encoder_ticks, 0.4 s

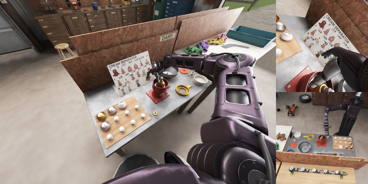R joints 100 54 -121 79 108 -37 -13, 574 -288 218, -7 -5 -100, 86 50 -9, 81, tips 13 -8 104, 20 87 105, 5 87 105, -9 34 55, -18 33 50. Torso joints 692. Base. Head -18 50. Camera 124 -27 679, 61 -20 -77, -31 -95 0
3187,2666,670,2949,3272,1624,1896,81,13,-8,104,20,87,105,5,87,105,-9,34,55,-18,33,50,692,0,0,2048,1844,2617

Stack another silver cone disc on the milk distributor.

3189,2574,639,3078,3042,1678,2251,81,13,-8,104,20,87,105,5,87,105,-9,34,55,-18,33,50,691,0,0,2048,1844,2617
